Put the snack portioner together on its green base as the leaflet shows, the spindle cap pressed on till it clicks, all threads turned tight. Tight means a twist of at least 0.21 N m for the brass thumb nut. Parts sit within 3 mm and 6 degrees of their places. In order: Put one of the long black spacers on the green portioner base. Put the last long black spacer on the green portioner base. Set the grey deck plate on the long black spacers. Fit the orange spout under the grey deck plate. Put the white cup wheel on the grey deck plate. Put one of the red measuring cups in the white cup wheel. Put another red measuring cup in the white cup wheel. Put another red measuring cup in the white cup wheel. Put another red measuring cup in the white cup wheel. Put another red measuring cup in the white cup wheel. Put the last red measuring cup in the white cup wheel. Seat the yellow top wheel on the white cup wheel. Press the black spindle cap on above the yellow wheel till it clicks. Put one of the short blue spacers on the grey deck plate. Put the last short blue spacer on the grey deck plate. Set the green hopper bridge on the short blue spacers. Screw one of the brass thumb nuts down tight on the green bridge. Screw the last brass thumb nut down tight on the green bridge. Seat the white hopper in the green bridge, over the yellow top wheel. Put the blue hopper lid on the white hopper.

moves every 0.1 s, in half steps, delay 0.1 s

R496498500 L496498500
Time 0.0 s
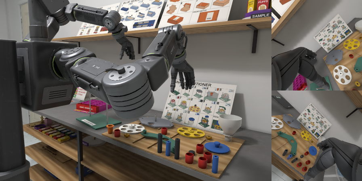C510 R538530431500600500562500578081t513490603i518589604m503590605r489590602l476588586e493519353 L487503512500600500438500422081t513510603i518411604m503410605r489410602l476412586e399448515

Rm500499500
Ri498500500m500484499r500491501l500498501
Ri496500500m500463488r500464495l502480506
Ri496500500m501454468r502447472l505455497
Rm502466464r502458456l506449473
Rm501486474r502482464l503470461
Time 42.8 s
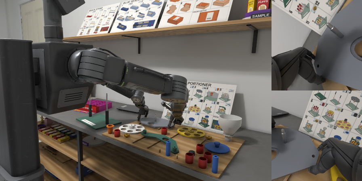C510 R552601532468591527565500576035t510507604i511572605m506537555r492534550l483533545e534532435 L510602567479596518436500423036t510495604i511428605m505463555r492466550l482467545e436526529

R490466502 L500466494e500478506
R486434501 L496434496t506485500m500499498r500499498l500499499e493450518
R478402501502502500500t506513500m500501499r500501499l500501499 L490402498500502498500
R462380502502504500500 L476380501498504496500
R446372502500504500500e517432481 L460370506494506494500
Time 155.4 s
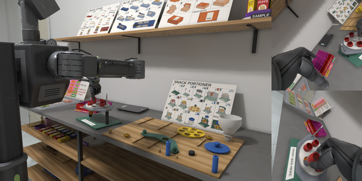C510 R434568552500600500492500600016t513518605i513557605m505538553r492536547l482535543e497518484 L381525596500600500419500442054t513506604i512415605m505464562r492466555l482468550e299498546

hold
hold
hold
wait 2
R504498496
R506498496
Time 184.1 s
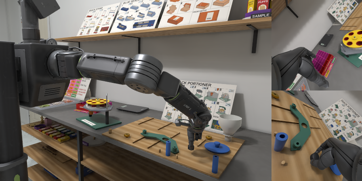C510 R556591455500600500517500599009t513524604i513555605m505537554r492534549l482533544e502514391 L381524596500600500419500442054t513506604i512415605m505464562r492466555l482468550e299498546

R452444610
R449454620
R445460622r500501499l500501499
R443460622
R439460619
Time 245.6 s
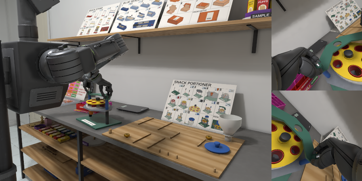C510 R455561544515599496575492566013t513526604i520550605m505551605r491536547l482535543e475491474 L420560583519598490425508435013t512474604i519448605m505450605r492464547l482465543e326513542

Rt500499500i500501500m500501500 Li500499500m500499500
Rt500499500i500502500m500502500 Lt500501500i499498500m500498500
Rt500498500i500502500m500502500 Lt500501500i499498500m500497500
R500496496t500498500i500503500m500503500 L502496496t500502500i500497500m500497500
R502486496t500492500i500509500m500508500r500500502l500499503 L502486496t500507500i500492500m500491500r500500502l500500502
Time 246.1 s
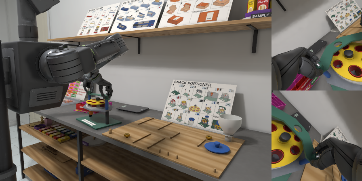C510 R455560544515599496575491566019t513523604i520553606m505554605r491536547l482535543e475491474 L420560584519598490425508434018t512477605i519445606m505447605r492464547l482465543e326513542

R502478498t500494500r500499503 L502476496i501493500r500501503l500501503
R500478498t500496500r500498506l501498505 L500478496m500494500r500502506l500502505
Rl500500503
R500494496r500500503l500500502 Lr500500503l500500503
Rr500500502l500500501 Lr500500502l501500501
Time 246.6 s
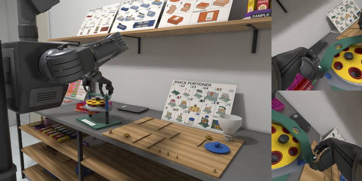C510 R455557544515599496575491566032t513517604i520561606m505561605r491534554l481533548e475489473 L420557583519598490425508434032t512483605i520438606m505439605r492466554l482467549e326512542

Lr500500502l501500501
Rr500500502l501500501 Ll500500501
Rt500499500i499502500 Lr500500501l500500501
Rt500494501i498508501m500492496
Rt500484501i496518501m499479481
Rt500477500i496523499m500478468
Rt500479498i495518497m502486466l500499501
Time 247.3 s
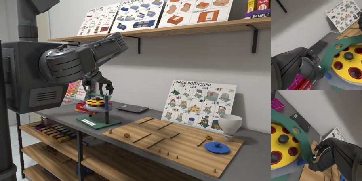C510 R455557544515599496575491566042t512506606i517576607m503545593r491534555l482534549e476489473 L420557583519598490425508435032t512483605i520438606m505439605r492466555l482467550e326512542

Ri496509497m501497479
Rm500499490
Rm500499496
hold
Rm500500499
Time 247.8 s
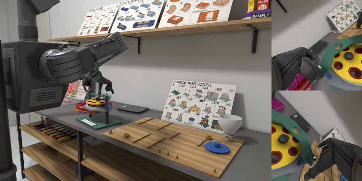C510 R455557544515599496575491566061t512489603i513589604m505536563r491534556l482533550e476489473 L420557583519598490425508435032t512483605i520438606m505439605r492466555l482467550e326512542

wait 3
R513512477500496502500t500507502i500493502e524510491 L500478496502496502500
R526526459500490504500t500512502i500487502e551516476 L502456496504494506500
R545546432500482506500t500515501i500485501e572504457 L504426496506490512500
R559558414500476508500t500511500i500490500e582498443 L508408494507488516500
R564566401500474510500t500506499i500496499 L510392492507486518500
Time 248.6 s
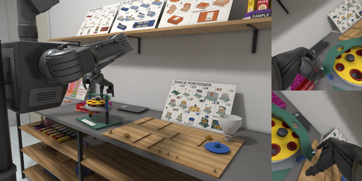C510 R460563537513599497570493571040t513503605i513574605m505537563r491534556l482533550e486490467 L420550584516599493427507432032t512483605i520438606m505439605r492466555l482467550e327509542

R566568397500472512500i500499500 L514388489507486518500
R566570397500472512500t500504500i500495500m500500499 L523396485507486518500
R566572397500472512500t500501500i500499500m500500499 L535412479507488518500e559456520
R566574395498472512500i500501500m501500500e590554388 L541434476507490514500e559454516
R564572395498472512500t500499500m500500501e585568374 L537454476504492510500e548456510
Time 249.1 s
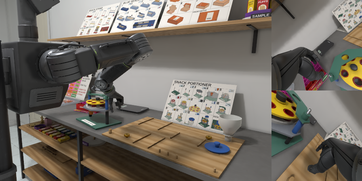C510 R474578516506600500554497584032t513508604i513570605m505537562r491534556l482533550e506496448 L424529581504600498434501425033t512483605i520438606m505439605r492466555l482467550e337501546

R562572399500478510500t500499500e573584367 L523474485e534472507
R556570408500484506500e555584374 L512488490502498504500e518484503
R545566428e534576401
R530556451500496502500e517556435
R517536473500498500500e507536466 L498498500
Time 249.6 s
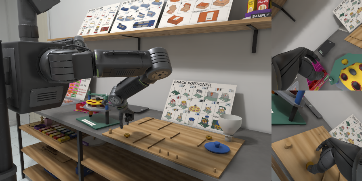C510 R487594497500600500543500590034t513507604i513572605m505537563r491534556l482533550e518512424 L429524579500600500436500423033t512483605i520438606m505439605r492466555l482467550e341497547

Re502516488
hold
hold
R498500498
hold
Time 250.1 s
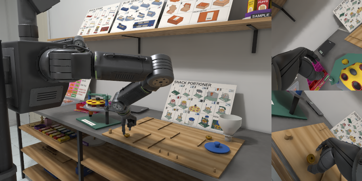C510 R488596495500600500542500591034t513507604i513572605m505537563r491534556l482533550e518514422 L428524579500600500436500423033t512483605i520438606m505439605r492466555l482467550e341497547

hold
hold
R498498500 L498500498
hold
R498498500
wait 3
R500518498t500505500i500495500
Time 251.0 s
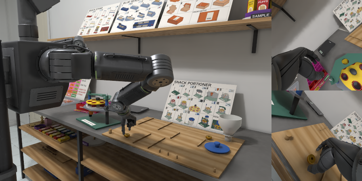C510 R487596496500600500542500591034t513507604i513572605m505537563r491534556l482533550e518514423 L428524579500600500436500423033t512483605i520438606m505439605r492466555l482467550e340497547

R500534498
R500534498t500505500i500495500
Rt500504500i500495500
Rt500504500i500495500
Rt500504500i500495500 L498498496
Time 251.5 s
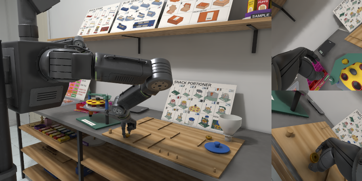C510 R488601496500600500542500591024t513514605i513564605m505537563r491534556l482533550e518517423 L428524580500600500436500423033t512483605i520438606m505439605r492466555l482467550e340497547

Rt500504500i500495500
Rt500504500i500495500
Rt500504500i500495500
Rt500504500i500495500
Rt499500500i500499500
Rt500504499i500495499m500500499r500500499
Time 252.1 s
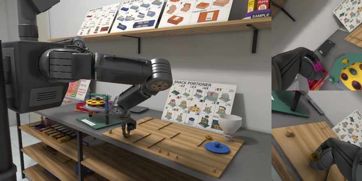C510 R488601496500600500542500591016t513519605i513558606m505537563r491534556l482533550e518517423 L428524579500600500436500423033t512483605i520438606m505439605r492466555l482467550e340497547

Rt500509498i501491498m500500497r500500497l501500498
Rt501511497i501489497
Rt501512498i501488497m500500497
Rt501511498m500500497r500500498l501500498
Rr500500498
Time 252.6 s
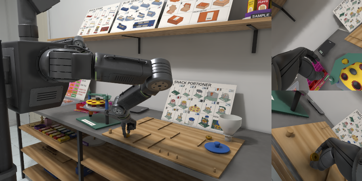C510 R488601496500600500542500591014t513520604i512557605m505537559r491534553l482533548e518517423 L428524579500600500436500423033t512483605i520438606m505439605r492466555l482467550e340497547

Ri502489497m500500497r500500498l500500498
R498488498
R496470500500496500500m500500497r500500498l500500498
R486448509500490500500e502464504
R467432523500478502500e499448520
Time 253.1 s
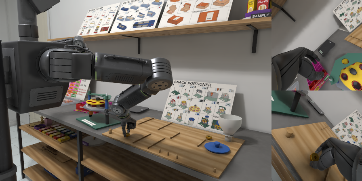C510 R487597496500600500540500592015t513520605i513557605m505537555r492534550l482533545e518515423 L428524579500600500436500423033t512483605i520438606m505439605r492466555l482467550e340497547

R448422540500470502500m500501498r500501498l500501499e492440538
R430420553500464500500e484436557
R422420561500460500500e479438563
R416422561500460500500e471438569
R416424563500460500500e465440569
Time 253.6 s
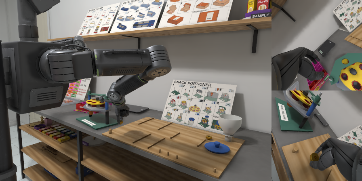C510 R475583506500600500519500598015t513520605i513557605m505538553r492535548l482534544e515502434 L428524579500600500436500423033t512483605i520438606m505439605r492466555l482467550e340497547

R416424563502460500500r500501499l500501499e459436568
R416424563500460502500
R416424563500460502500
R416424563500460502500
R416424563502460500500
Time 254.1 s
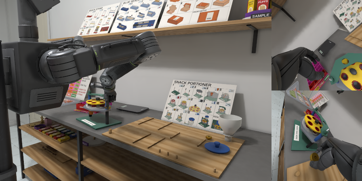C510 R457567520500600499489501599015t513520605i513557605m505538553r492535547l482535543e504488448 L428524579500600500436500423033t512483605i520438606m505439605r492466555l482467550e340497547

R416422563502460500500e438450555
R416424563502460500500
R418426561502464502500
R420430559502470502500
R430446551500480502500
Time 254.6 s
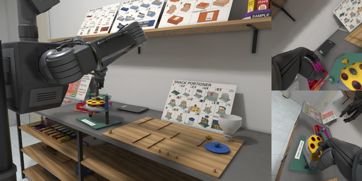C510 R439551534501600500462500592015t513520605i513557605m505538553r492535547l482535543e492481459 L428524580500600500436500423033t512483605i520438606m505439605r492466555l482467550e340497547

R443470538500488502500e460508540
R463490526
hold
R494498502502500500500
hold
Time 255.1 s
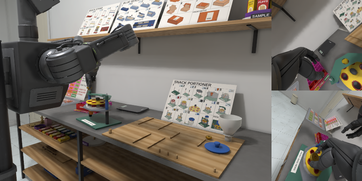C510 R429546541500600499455501589015t513520605i513557605m505538553r492535547l482535543e486482464 L428525580500600500436500423033t512483605i520438606m505439605r492466555l482467550e340497547

hold
hold
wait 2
R500498494
hold
hold
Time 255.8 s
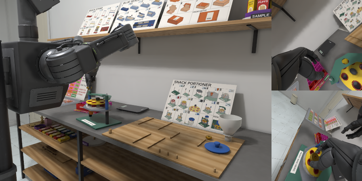C510 R429546541500600500455500589015t513520605i513557605m505538553r492535547l482535543e486482464 L428525580500600500436500423033t512483605i520438606m505439605r492466555l482467550e340497547

hold
hold
B506503504
B517507510
B529513517
B539517523
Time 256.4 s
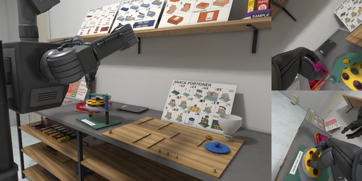C510 R428545544500600500453500589015t513520605i513557605m505538553r492535547l482535543e487482473 L426524583500600501437501422033t512483605i520438606m505439605r492466555l482467550e340497552

R502504508 B546521527
B548522528
L498496496 B546521527
B542518525
Rt502512497r500501500 B534515520
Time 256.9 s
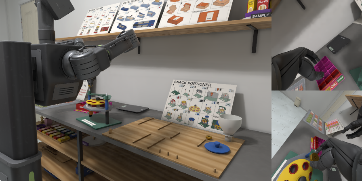C510 R423546574500600499445500584015t513520605i513557605m505538553r492535547l482535543e489482507 L418525613500600500445500416033t512483605i520438606m505439605r492466555l482467550e334497571

B523510514
B510505507
hold
hold
hold
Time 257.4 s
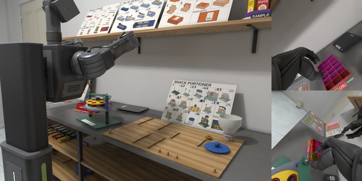C510 R421546583500600500442500582015t513520604i513557605m505538553r492536547l482535543e488481515 L414524621500600500448500415033t512483605i520438606m505439605r492466555l482467550e332497576

hold
hold
hold
hold
hold
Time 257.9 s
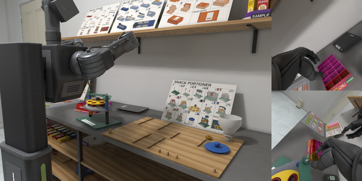C510 R421546583500600500442500582015t513520604i513557605m505538553r492536547l482535543e488482515 L414525622500600500448500415033t512483605i520438606m505439605r492466555l482467550e332497576

hold
hold
hold
R500512498
R498524498
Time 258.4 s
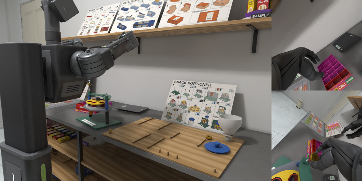C510 R421546583500600500442500582015t513520604i513557605m505538553r492536547l482535543e488482516 L414524621500600500448500415033t512483605i520438606m505439605r492466555l482467550e332497576

R498524498
hold
hold
hold
hold
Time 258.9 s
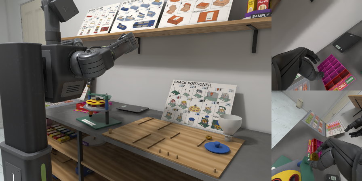C510 R420550583500600500442500582015t513520604i513557605m505538553r492536547l482535543e488484516 L414524621500600500448500415033t512483605i520438606m505439605r492466555l482467550e332497576

R502500494t500511497
R502504494
R502508494
R500510496
R500510496
R500510496
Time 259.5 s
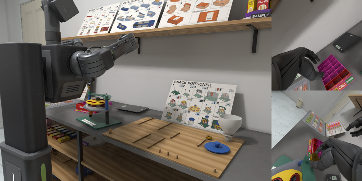C510 R420551583500600500443500582015t513520604i513557605m505538553r492536547l482535543e488484517 L414524621500600500448500415033t512483605i520438606m505439605r492466555l482467550e332497576

R500510496
R500510496
R500510496
R500510496
R502508496
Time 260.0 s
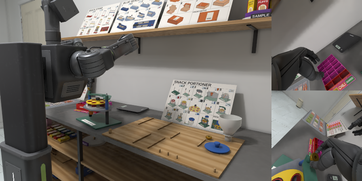C510 R420554583500600500442500582015t513520604i513557605m505538553r492536547l482535543e488486517 L414524621500600500448500415033t512483605i520438606m505439605r492466555l482467550e332497576

hold
hold
R500498496
hold
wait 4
R502500498500534500500
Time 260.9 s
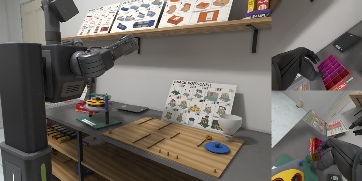C510 R420554583500600500442500582015t512520604i513557605m505538553r492536547l482535543e488486517 L414524621500600500448500415033t512483605i520438606m505439605r492466555l482467550e332497576

R502500498500568500500e466470505
R502500496500594498500e467496515
R500500498502600498500e477538525
R502498498502602500500t503510498e479572533
R502498498502598500500e467574535
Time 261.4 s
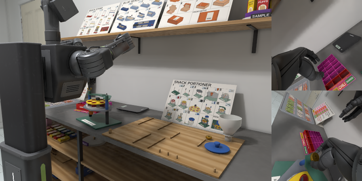C510 R420554583500600499506501600015t512520604i513557605m505538553r492536547l482535543e482487520 L414524621500600500448500415033t512483605i520438606m505439605r492466555l482467550e332497576

R502498496502570500500
R500498496500538498500
hold
hold
hold
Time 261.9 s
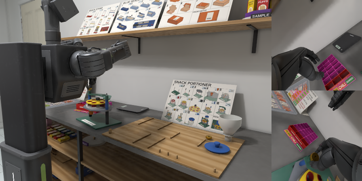C510 R420554583500600500529500596015t512520604i513557605m505538553r492536547l482535543e479493523 L414524621500600500448500415033t512483605i520438606m505439605r492466555l482467550e332497576

R479498481500498500500t502508498i501492498
R465498469500496500500t500503500i500497500
R475498473500494500500t500498500i500499500
R499498486500492500500t499494501i501496499
R524500491500492500500t500494500i501495499
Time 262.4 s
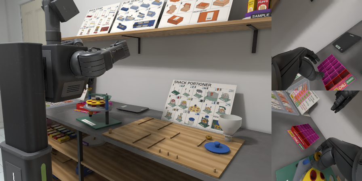C510 R417554581501600500526500596019t513520604i513565606m505538553r492536547l482535543e477493524 L413525622500600500448500415033t512483605i520438606m505439605r492466555l482467550e332497576

R536500491500492500500t500497500e538514488
R539500480500492500500i499494499
R537500476i499491499e535498485
R530500511500494500500i499488499
R522498551500492500500i500488498e500528506
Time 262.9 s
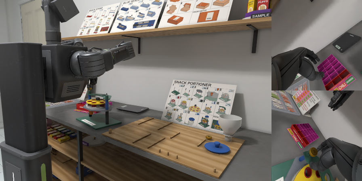C510 R424554579500600500521500598020t513517604i513561605m505538553r492536547l482535543e485493521 L414524621500600500448500415033t512483605i520438606m505439605r492466555l482467550e332497576

R502498552500492500500e492536510
R483500527500492500500i500502500m500499504r500498502l500500502
R472500503500492500500i500505501m500500505r500498503l500499503
R466500499i500505501m500500505r500498503l500499502
R464500509500494500500t507505501m500500503l500500501
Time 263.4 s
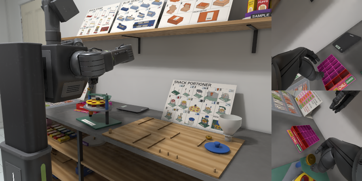C510 R421554585501600499515501599025t507512604i513561605m505537558r492534550l481534545e482498523 L414524621500600500448500415033t512483605i520438606m505439605r492466555l482467550e332497576

R465500513502494500500t508507500r500500502l500500501
R471500479502492500500t509510500
R482500443502492502500t506512499
R504498442500492502500t501506499r500500501l501500501
R523498469500492502500t498499500m500500502r500500502l501499502e529492487
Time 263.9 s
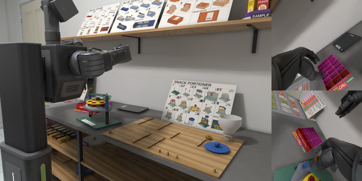C510 R416554581500600500510500599016t516520604i513561605m505537559r492534552l482534546e482498523 L413525622500600500448500415033t512483605i520438606m505439605r492466555l482467550e332497576

R534498493500494500500m500500503l501499502e525488487
R538500496500494498500t498497501r500500502l500499502e525482485
R539498486500494500500i499495500
R537498482498494500500t499499500i499492499l500500501
R527498515498494500500i499491499
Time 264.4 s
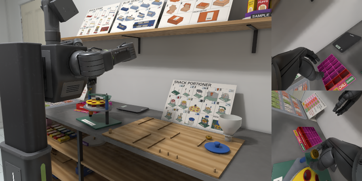C510 R423554580500600500505500600023t513517605i512568606m505537562r492534554l482533549e488495520 L414525622500600500448500415033t512483605i520438606m505439605r492466555l482467550e332497576

R512498554500492500500i500489499
R492498552500492500500i500495500e477526517
R479500523500492500500i501501500
R470500497502494500500i500503500r500500501
R468500491502494500500t504504500e482516511
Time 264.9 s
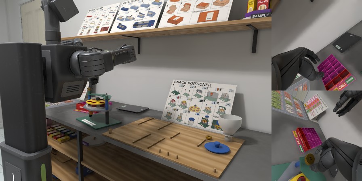C510 R422554586501600499500501600023t507513604i513560605m505537562r492534555l482533549e486498521 L414524621500600500448500415033t512483605i520438606m505439605r492466555l482467550e332497576

R462500502502494500500t507505500e479528513
R462500508500492500500t508507500e479530513
R475500477500492500500t508509500e498510502
R492498440500492500500t505511499e525488487
R514498441t501505499e537482480
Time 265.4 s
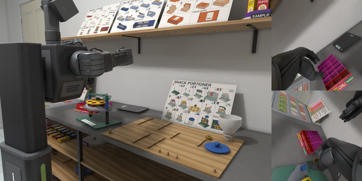C510 R416554583501600499494501600018t515519604i513561605m505537562r492534555l482533549e484501523 L413525622500600500448500415033t512483605i520438606m505439605r492466555l482467550e332497576

R527496471500494502500t498499500e529490485
R532498499500494502500m500500501
R536500505500492500500t498497501
R542500494500494500500i499494500
R542500488500494500500t499499500i499493500
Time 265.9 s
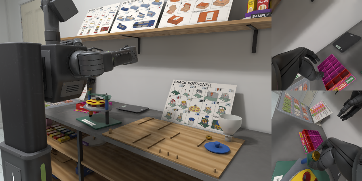C510 R422554581500600500488500599023t513517605i513568606m505537562r492534555l482533549e491500519 L413525622500600500448500415033t512483605i520438606m505439605r492466555l482467550e332497576

R525500519500494500500i500491500e508518498
R504500554500492500500i500490499
R484500551500492500500
R473498521500492500500i500501500l500500501
R470498493500494500500i500503500
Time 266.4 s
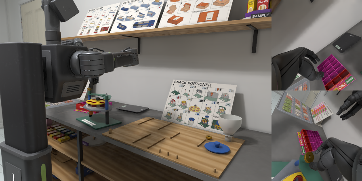C510 R423554587500600499483501599022t509514604i512559605m505537563r492534555l482533550e489503520 L414524621500600500448500415033t512483605i520438606m505439605r492466555l482467550e332497576

R467498485502494500500
R462498496502494500500t507505500
R462500500502494500500t508507500e477516513
R477500471500492500500t509510500
R502500440500492500500t506512499
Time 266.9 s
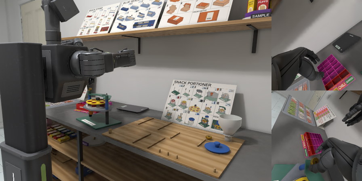C510 R416554585501600500478500598022t514515605i512561605m505537563r492534556l482533550e486504522 L413524621500600500448500415033t512483605i520438606m505439605r492466555l482467550e332497576

R522498447500492500500t501505499
R531498477500494502500t498499500e533514483
R532498503500494500500e520514489
R534500509500494500500t498497501e520514489
R540500500500494500500i499494499
